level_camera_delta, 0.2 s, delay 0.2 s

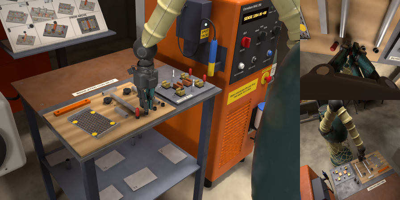R -19 591 952, 0 100 0, 83 0 55, 7. Camera 646, 0 52 86, 100 1 0

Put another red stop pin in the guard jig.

R521462568500495501493
